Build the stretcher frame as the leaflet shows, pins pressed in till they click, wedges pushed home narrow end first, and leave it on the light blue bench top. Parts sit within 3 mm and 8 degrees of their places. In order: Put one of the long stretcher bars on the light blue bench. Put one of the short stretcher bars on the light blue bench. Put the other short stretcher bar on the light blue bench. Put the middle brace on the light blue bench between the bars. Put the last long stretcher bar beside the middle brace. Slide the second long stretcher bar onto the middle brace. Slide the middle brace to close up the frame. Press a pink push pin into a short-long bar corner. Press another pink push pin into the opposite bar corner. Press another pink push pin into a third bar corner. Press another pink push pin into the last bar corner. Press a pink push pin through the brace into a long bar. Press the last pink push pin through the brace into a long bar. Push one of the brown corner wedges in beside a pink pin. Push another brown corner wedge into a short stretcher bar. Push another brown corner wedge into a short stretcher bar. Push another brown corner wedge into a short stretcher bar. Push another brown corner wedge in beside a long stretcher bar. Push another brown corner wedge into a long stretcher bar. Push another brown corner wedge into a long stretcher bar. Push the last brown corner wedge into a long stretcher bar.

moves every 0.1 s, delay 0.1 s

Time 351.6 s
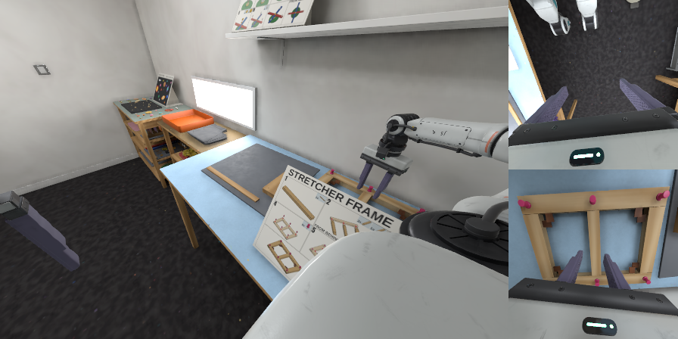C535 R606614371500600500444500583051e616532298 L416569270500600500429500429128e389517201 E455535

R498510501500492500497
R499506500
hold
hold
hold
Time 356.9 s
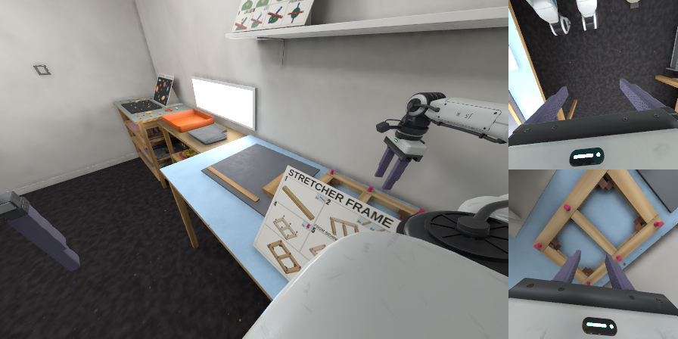C535 R614598369500600500520500598060e616527294 L416569270500600500429500429128e389517202 E455535

R501501500500504500500
hold
hold
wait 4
R500501500500499500500
R499502500500497500489
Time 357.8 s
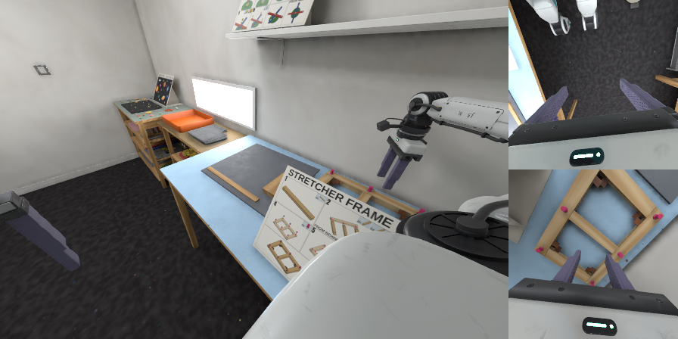C535 R615598369500600500529500596060e616526294 L416569270500600500429500429128e389517201 E455535

R497506501500490500500
R495510502500483500500e500506503
R493514503500477500500e500507503
R491517503500473500500e500508504
R491518503500471500500
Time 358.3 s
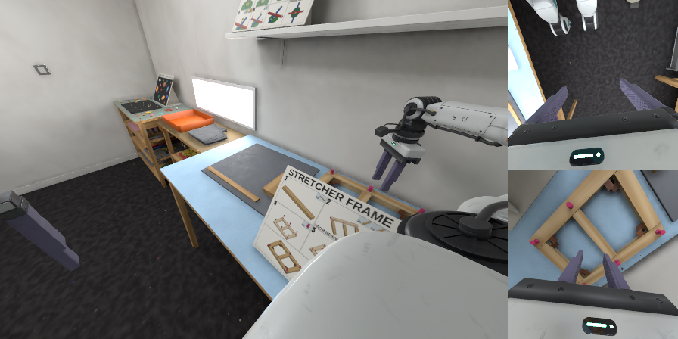C535 R612602370500600500505500600049e616528295 L416569270500600500429500429128e389517201 E455535

R491518503500471500500
R491518503500471500500
R491517503500471500500
R492517503500474500500
R493517502500478500500
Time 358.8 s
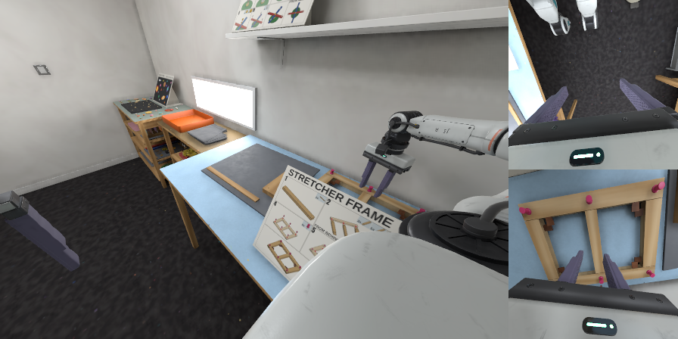C535 R608611371500600500457500590049e616531298 L416569270500600500429500429128e389517201 E455535

R495514502500485500500
R497511501500492500500
R499506500500497500500
hold
R500500500
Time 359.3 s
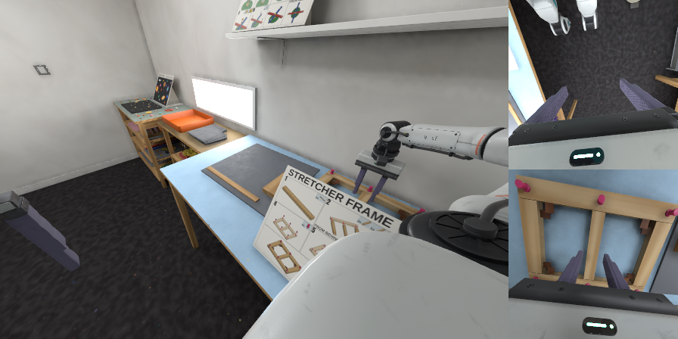C535 R605618372500600500432500573049e615532300 L416569270500600500429500429128e389517201 E455535

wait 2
R500502500
R500506500
R501515500e500506501
R501523500
R500526501
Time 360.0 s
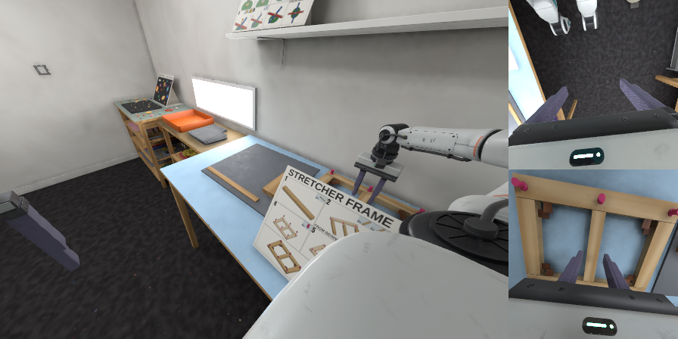C535 R605622372500600500432500573049e615533300 L416569270500600500429500429128e389517202 E455535

R500525500
R500520499
R500515499
R500511500
R500508501
